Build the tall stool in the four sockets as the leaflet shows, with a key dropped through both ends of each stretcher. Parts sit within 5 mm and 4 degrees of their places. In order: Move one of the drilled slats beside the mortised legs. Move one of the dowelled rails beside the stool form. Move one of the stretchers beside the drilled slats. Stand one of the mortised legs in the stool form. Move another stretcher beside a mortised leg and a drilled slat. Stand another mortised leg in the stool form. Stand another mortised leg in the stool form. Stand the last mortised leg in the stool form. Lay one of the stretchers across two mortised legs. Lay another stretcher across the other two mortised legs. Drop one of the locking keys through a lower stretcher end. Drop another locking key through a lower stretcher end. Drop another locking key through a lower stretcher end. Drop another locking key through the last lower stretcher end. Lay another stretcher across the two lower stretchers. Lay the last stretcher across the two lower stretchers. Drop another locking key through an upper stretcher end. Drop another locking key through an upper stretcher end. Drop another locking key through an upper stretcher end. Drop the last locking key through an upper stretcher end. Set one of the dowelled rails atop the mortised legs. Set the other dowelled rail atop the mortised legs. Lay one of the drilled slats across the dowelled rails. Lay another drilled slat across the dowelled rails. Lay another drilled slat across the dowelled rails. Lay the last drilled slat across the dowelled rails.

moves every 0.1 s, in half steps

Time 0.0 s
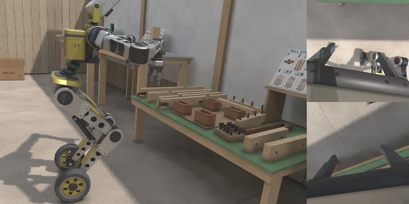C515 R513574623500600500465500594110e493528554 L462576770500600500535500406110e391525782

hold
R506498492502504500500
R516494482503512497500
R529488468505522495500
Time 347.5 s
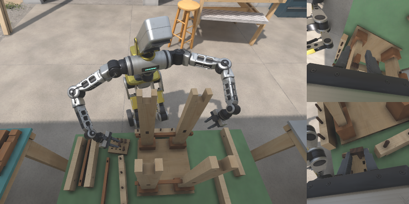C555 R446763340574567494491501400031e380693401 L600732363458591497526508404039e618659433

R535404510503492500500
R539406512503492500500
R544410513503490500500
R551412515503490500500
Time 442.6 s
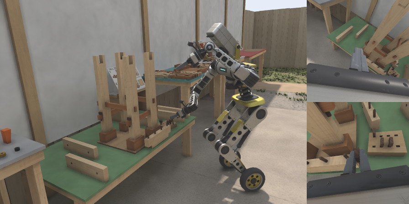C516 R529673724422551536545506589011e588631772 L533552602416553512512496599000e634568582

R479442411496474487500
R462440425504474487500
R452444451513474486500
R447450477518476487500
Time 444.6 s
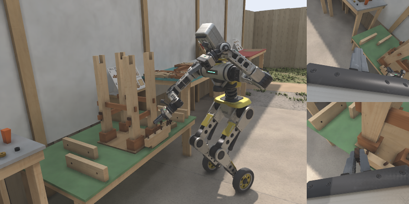C516 R494654644421561491480488597011e533620725 L546552553417553482477496597000e647568570

B550504575
B548503571
B544503565
B538502556
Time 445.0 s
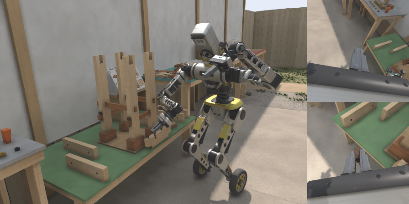C516 R492654605425561475460488591011e513620692 L562552527422553466458496590000e657568565

R500500502 B531502546
L500500502 B523501535
B515500522
R500498502 B507500509
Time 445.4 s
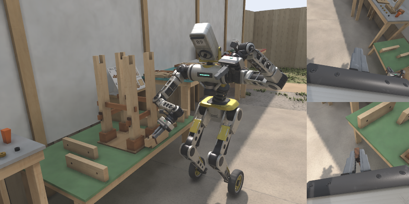C516 R493654588427561469452488587011e506620673 L570552517426553459449496586000e663568563

R497498504 L498498502 B504500502
L498498502 B509500500
B517500502
B526500504
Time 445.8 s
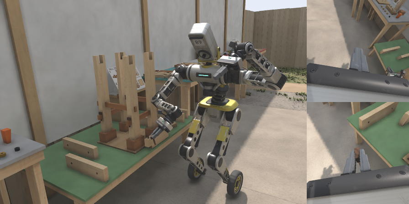C516 R491654586428561468452488587011e503620670 L568552514426553458449496586000e660568560

B533500505
B539500506
B545500507
B550500508
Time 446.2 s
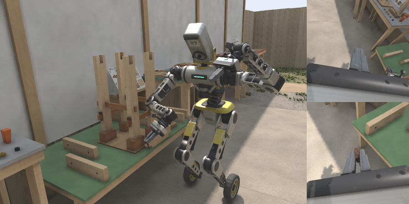C516 R482654572428561467450488586011e492620656 L561552502427553457448496585000e652568548

B555500508
B560501508
B564501509
B567501510
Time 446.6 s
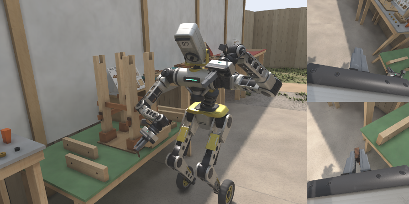C516 R466654546429561465448488584011e477620634 L547552478428553455445496584000e639568530

B569500511
B571500511
B573501511
B573501510
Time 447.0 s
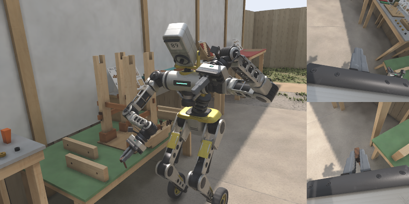C516 R451654518430561463445488583011e458620606 L534552452429553453442496582000e624568508

B572501510
B571501511
B569501511
B566500510
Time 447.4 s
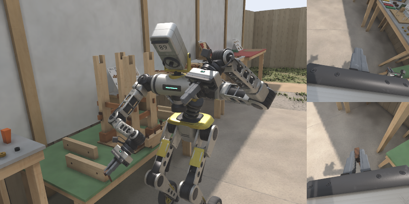C516 R436654489432561461443488581011e441620578 L521552427431553450440496580000e609568485

B563500509
B559500508
B554501508
B549501507
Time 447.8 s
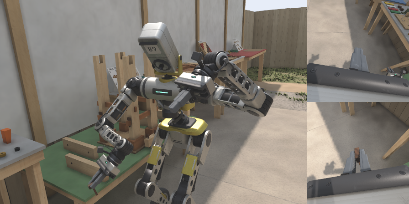C516 R425654466433561459441488580011e427620554 L511552406432553449438496578000e598568466

B543500507
B537500506
B530500504
B524500503
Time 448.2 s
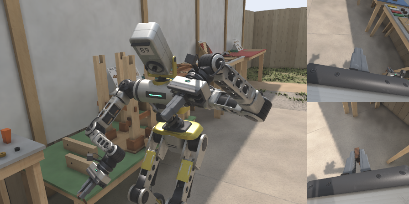C516 R418654452433561458439488579011e418620538 L506552393433553448437496577000e591568453

B517500502
B509500502
B502500497
B500500484
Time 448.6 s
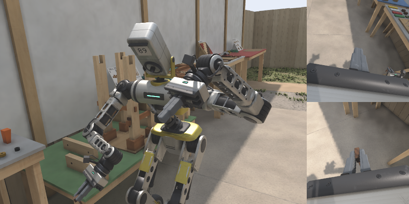C516 R417654449433561458439488579011e416620534 L504552390433553448437496577000e588568449

B500500466
L496502499 B500500451
R498500502 L496500501 B500500441
L498500502 B500500437
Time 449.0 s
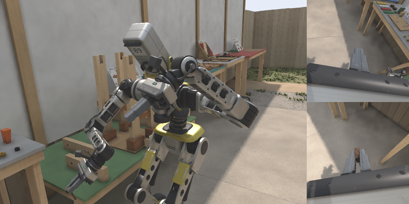C516 R401654466427561469452488587011e414620547 L478552394426553459450496586000e574568440

L498500500 B500500440
B500500450
B500500465
L502500498 B501500483
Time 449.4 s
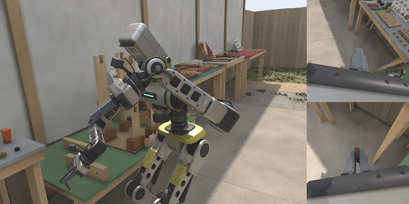C516 R390654482424561478464488593011e414620563 L457552400421553469462497592000e555568432

R502500498 L504500499
hold
L502500500
hold
hold
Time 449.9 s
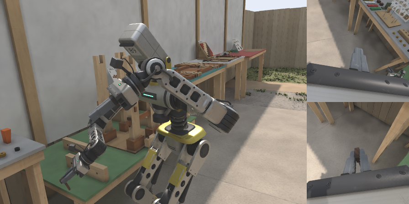C516 R391654481424561479464488593011e414620563 L457552400421553469462496592000e555568432

R500502500 L500502500
R500514500e500514500 L500514500e500514500
R500530500e500532500 L500530500e500530500
R500546500e500544500 L500546498e500544500
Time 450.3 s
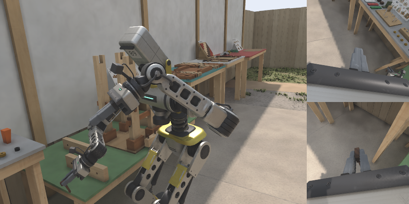C516 R390658481424561479464488593011e414623563 L457557400421553469462496592000e555572432

R500552500e502546500 L500552500e504548501
R500550500e502544500 L500550500e504546501
R500544500e502542500 L500544500e502542500
R500540500e500540500 L500538500e500540500
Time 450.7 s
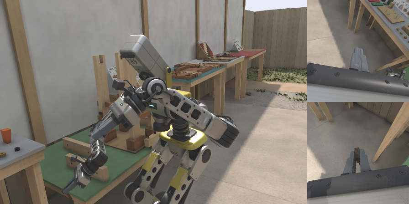C516 R390669481424561479464488593011e415633563 L457567400421553469462496592000e556581432

R500534500e498538500 L500534500e498538500
R500522500e496532499 L500524500e494532499
hold
hold
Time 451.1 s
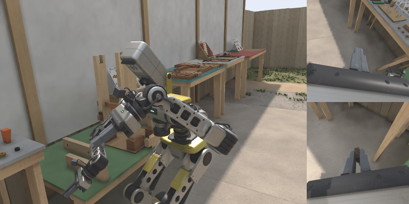C516 R391673481424561478464488593011e414639563 L457571399421552469462496592000e555588432

R500500500
hold
hold
R492510521498500502500
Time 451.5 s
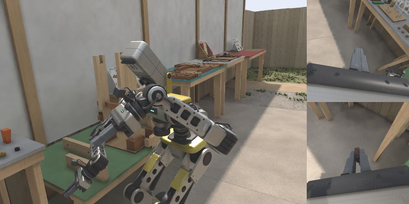C516 R390673481424561478464488593011e414639563 L457571400421553469462496592000e555588432

R484518546496502501500
R476526571495502503500
R469530586493502505500
R467530596493504505500
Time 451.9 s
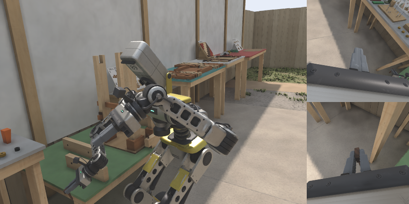C516 R386678495422559477466491594011e411641577 L457571400421553469462496592000e555588432

R467524598493506505500
R467514598493508505500
R464506601493510507500
R464494601493512507500
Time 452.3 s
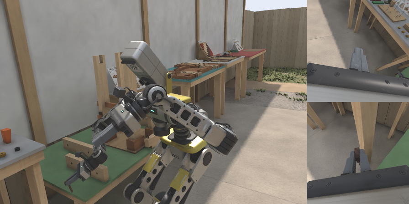C516 R377681519418553479472496596011e409638598 L457571400421553469462496592000e555588432

R466484602492514509500
R467474600492516509500
R467466598494518511500
R469458596494520511500
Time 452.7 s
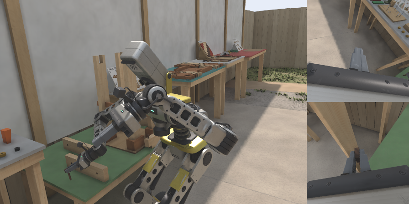C516 R370675541413546486484499599011e408630615 L457571400421553469462496592000e555588432

R471452597494522513500
R471448597494524513500
R472446595494528513500
R474444593494530513500
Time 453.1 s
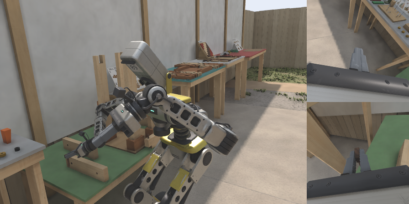C516 R364663561407538501503504600011e409620627 L457571400421553469462496592000e555588432

R474444593494530513500
R476446593494532513500
R478448592494534511500
R481450588494536511500
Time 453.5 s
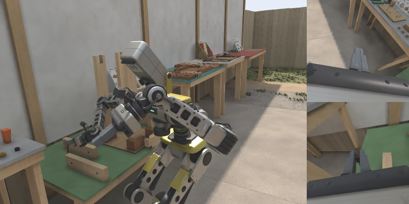C516 R359652581407530522526510596011e411609635 L457571400421553469462496592000e555588432

R483456586494536511500
R486462585496534511500
R488464583496534510500
R490468582494536509500
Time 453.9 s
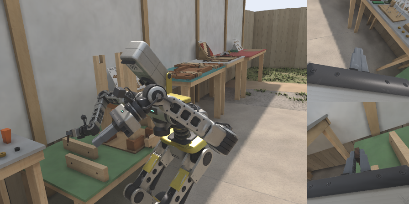C516 R356643599413524544548517586011e413600639 L457571400421553469462496592000e555588432

R490472580495536507500
R493478578495536507500
R497480579493536507500
R499482577493536505500
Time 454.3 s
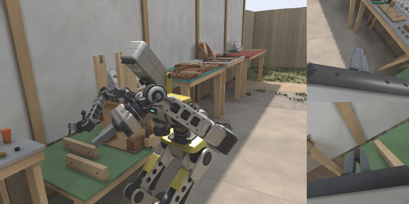C516 R355639616427523564568524569011e414593642 L457571400421553469462496592000e555588432

R501482577495536503500
R501486575496536501500
R503488576494536501500
R507488576494536501500
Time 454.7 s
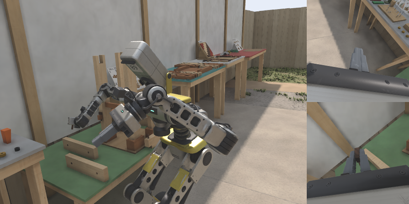C516 R355636633446525581584527548011e416588643 L457571400421553469462496592000e555588432

R512488575494536499500
R514486575494536497500e514484511
R514486575494536497500
R517482576495536495500
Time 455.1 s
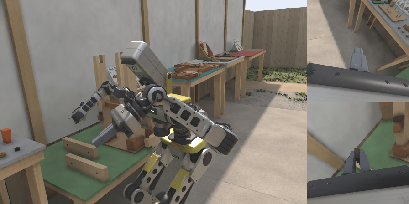C516 R358633649470529591594527522011e419584645 L457571400421553469462496592000e555588432

R520482574495534495500
R522478575495534495500
R525474577493534493500
R527470578493534491500
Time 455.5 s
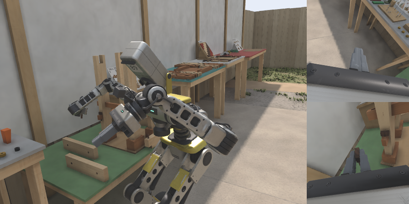C516 R362628664492533594597523500011e422580647 L457571400421553469462496592000e555588432

R529466578496534489500
R531462578496534487500
R533458579494534489500
R535454579494534489500
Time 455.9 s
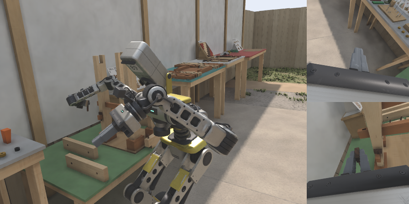C516 R370619683523537590595513471011e424576648 L457571400421553469462496592000e555588432

R537450579494532487500
R537446579494530487500
R536446577496530487500
R530454562498524489500
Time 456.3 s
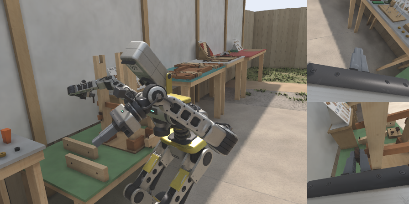C516 R378608700547538580586503449011e424576647 L457571400421553469462496592000e555588432

R524470547497516491500
R524490539
R526508537500502498500
R525512531
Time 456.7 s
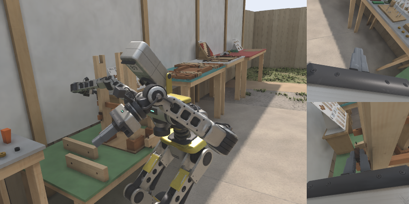C516 R383606708552537577583500445011e424576647 L457571400421553469462496592000e555588432

R519512521
R512508514
R509506510
R505504505
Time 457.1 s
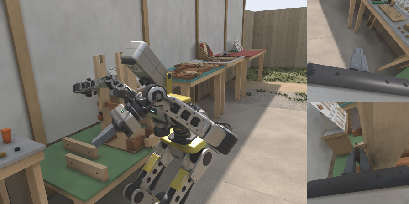C516 R386608712552537577583500445011e425575648 L457571400421553469462496592000e555588432

hold
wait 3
R498502500
R496504499
R496508499
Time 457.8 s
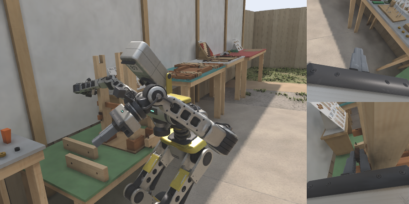C516 R386609712552537577583500445011e425576648 L457571400421553469462496592000e555588432

R498512500
R500514500
R500512500
hold
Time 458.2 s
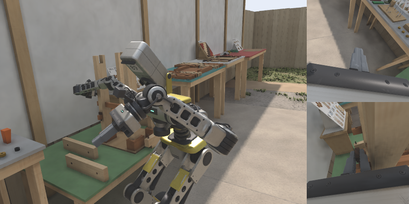C516 R386612711552537577583500445011e425577648 L457571400421553469462496592000e555588432

hold
hold
R500516500
R502532500
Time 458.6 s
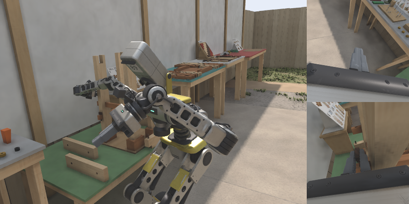C516 R386614712552537577583500445011e424577648 L457571400421553469462496592000e555588432

R500538498
R500534498
R500528500
R500520500
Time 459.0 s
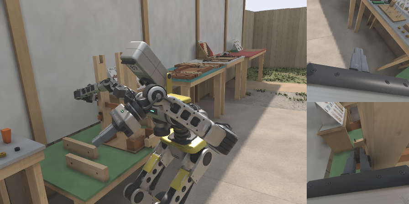C516 R386620712552537577583500445011e423580648 L457571400421553469462496592000e555588432

R500514500
R500510500
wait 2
R500500500
hold
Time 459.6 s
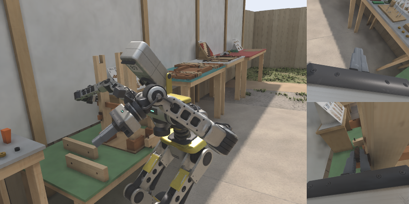C516 R386622711552537577583500445011e423580648 L457571400421553469462496592000e555588432

R500500500500500500510
R500500500500500500508
hold
hold
R498500498
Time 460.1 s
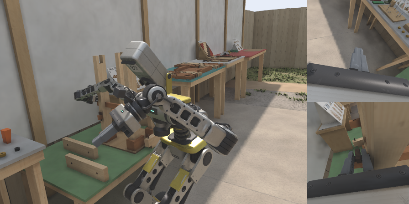C516 R386622711552537577583500445019e423580648 L457571400421553469462496592000e555588432

R493496491
R489490482
R484488475
R482488473
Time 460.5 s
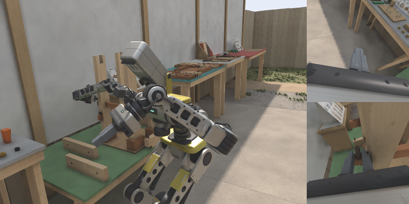C516 R384621708552537577583500445019e422581647 L457571400421553469462496592000e555588432

R487492482
hold
R500500500
hold
R500500502500500500481
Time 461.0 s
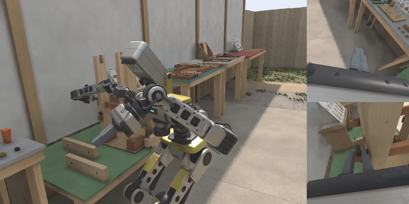C516 R382619706552537577583500445019e421581647 L457571400421553469462496592000e555588432

R490502509
R483504515
R479506519
R484508520
